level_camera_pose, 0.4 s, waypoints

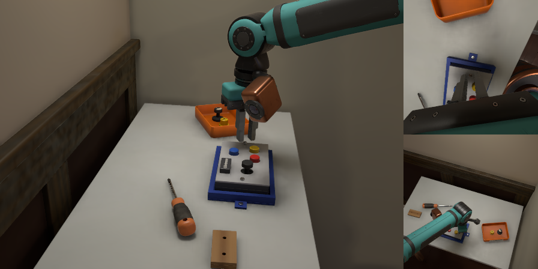R 110 407 889, 0 100 0, 95 0 32, 17. Camera 470, 1 42 91, 100 -3 0
R527602472500600500595500532017

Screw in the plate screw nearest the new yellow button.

R527604472500600500584500554017
